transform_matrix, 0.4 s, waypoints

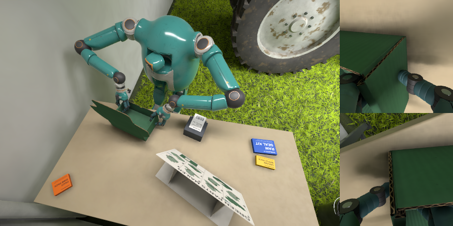R 381 -166 32, 35 8 -93, 2 100 9, 3, tips 0 -12 145, 12 8 146, -12 9 146. L 381 91 48, 30 -44 -85, 16 90 -41, 6, tips 0 10 143, 12 -13 146, -12 -13 146. Base. Camera 787 402 898, -50 -25 -83, -44 90 0
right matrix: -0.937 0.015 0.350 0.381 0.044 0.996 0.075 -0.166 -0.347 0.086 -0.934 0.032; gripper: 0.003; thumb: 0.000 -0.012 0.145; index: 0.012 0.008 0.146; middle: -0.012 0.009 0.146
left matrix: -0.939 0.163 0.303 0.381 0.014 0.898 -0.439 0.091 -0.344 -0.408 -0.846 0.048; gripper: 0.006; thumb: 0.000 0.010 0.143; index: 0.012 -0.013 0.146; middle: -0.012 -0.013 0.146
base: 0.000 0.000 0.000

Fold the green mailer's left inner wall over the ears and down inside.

right matrix: -0.936 0.015 0.352 0.381 0.047 0.996 0.081 -0.166 -0.349 0.092 -0.933 0.037; gripper: 0.011; thumb: 0.000 -0.016 0.145; index: 0.012 0.013 0.146; middle: -0.012 0.013 0.146
left matrix: -0.939 0.091 0.331 0.380 0.015 0.974 -0.226 0.090 -0.343 -0.207 -0.916 0.046; gripper: 0.001; thumb: 0.000 -0.002 0.138; index: 0.012 0.003 0.138; middle: -0.012 0.005 0.136
